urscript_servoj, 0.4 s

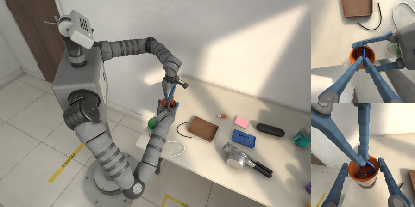R joints 32 40 -47 124 -126 54 -30, 462 18 110, 27 86 -44, 95 -31 -1, 98. L joints 84 21 -79 104 -137 125 -14, 464 20 146, 0 0 -100, -80 -60 0, 2. Camera 249 -767 944, 12 69 -72, 99 -15 2
servoj([0.5611, 0.7053, -0.8191, 2.1572, -2.1919, 0.9464, -0.5177]) # right
rq_move(53) # right
servoj([1.4718, 0.3584, -1.3734, 1.8223, -2.3898, 2.1805, -0.2430]) # left
rq_move(251) # left

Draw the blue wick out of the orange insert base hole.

rq_move(73) # right
servoj([1.6400, 0.3360, -1.3215, 1.7624, -2.2969, 2.3076, -0.3245]) # left
rq_move(254) # left
